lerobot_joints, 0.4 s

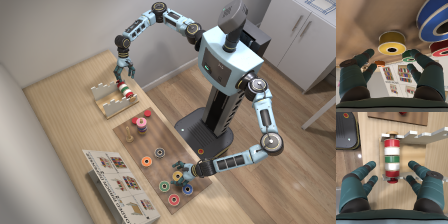R joints 66 86 -73 102 103 -65 9, 470 -377 152, 24 33 -91, 97 0 26, 66, tips 19 -41 131, 19 41 131, -19 41 131, -19 -42 131. L joints 83 65 -113 92 -73 23 60, 559 273 54, 47 -43 -77, 67 74 0, 73, tips 19 44 131, 19 -45 131, -19 -44 131, -19 44 131. Torso joints 692. Base. Camera 860 524 1333, -33 -40 -86, -81 59 4
{"right_j1.pos": 65.8, "right_j2.pos": 85.6, "right_j3.pos": -72.6, "right_j4.pos": 102.1, "right_j5.pos": 102.8, "right_j6.pos": -65.0, "right_j7.pos": 9.3, "right_grip.pos": 59, "right_thumb_x.pos": 18.6, "right_thumb_y.pos": -40.9, "right_thumb_z.pos": 131.1, "right_index_x.pos": 18.6, "right_index_y.pos": 41.5, "right_index_z.pos": 131.3, "right_middle_x.pos": -18.6, "right_middle_y.pos": 41.5, "right_middle_z.pos": 131.0, "right_ring_x.pos": -18.6, "right_ring_y.pos": -41.6, "right_ring_z.pos": 131.0, "left_j1.pos": 83.3, "left_j2.pos": 64.9, "left_j3.pos": -113.1, "left_j4.pos": 92.3, "left_j5.pos": -72.8, "left_j6.pos": 23.2, "left_j7.pos": 59.6, "left_grip.pos": 65, "left_thumb_x.pos": 18.6, "left_thumb_y.pos": 44.4, "left_thumb_z.pos": 131.2, "left_index_x.pos": 18.6, "left_index_y.pos": -44.7, "left_index_z.pos": 131.2, "left_middle_x.pos": -18.6, "left_middle_y.pos": -43.7, "left_middle_z.pos": 130.9, "left_ring_x.pos": -18.6, "left_ring_y.pos": 43.9, "left_ring_z.pos": 131.1, "t1.pos": 692.0, "forward.pos": 0.0, "left.pos": 0.0, "turn_left.pos": 0.0}

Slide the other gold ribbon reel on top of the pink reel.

{"right_j1.pos": 65.8, "right_j2.pos": 85.7, "right_j3.pos": -72.6, "right_j4.pos": 102.1, "right_j5.pos": 102.9, "right_j6.pos": -65.0, "right_j7.pos": 9.3, "right_grip.pos": 60, "right_thumb_x.pos": 18.7, "right_thumb_y.pos": -40.8, "right_thumb_z.pos": 131.2, "right_index_x.pos": 18.6, "right_index_y.pos": 41.4, "right_index_z.pos": 131.2, "right_middle_x.pos": -18.6, "right_middle_y.pos": 41.6, "right_middle_z.pos": 131.0, "right_ring_x.pos": -18.6, "right_ring_y.pos": -41.6, "right_ring_z.pos": 131.0, "left_j1.pos": 81.1, "left_j2.pos": 63.8, "left_j3.pos": -112.8, "left_j4.pos": 90.7, "left_j5.pos": -71.8, "left_j6.pos": 21.6, "left_j7.pos": 57.9, "left_grip.pos": 65, "left_thumb_x.pos": 18.6, "left_thumb_y.pos": 44.9, "left_thumb_z.pos": 131.6, "left_index_x.pos": 18.6, "left_index_y.pos": -44.2, "left_index_z.pos": 131.5, "left_middle_x.pos": -18.6, "left_middle_y.pos": -43.2, "left_middle_z.pos": 131.3, "left_ring_x.pos": -18.6, "left_ring_y.pos": 43.5, "left_ring_z.pos": 131.4, "t1.pos": 692.1, "forward.pos": 0.0, "left.pos": 0.1, "turn_left.pos": 0.0}
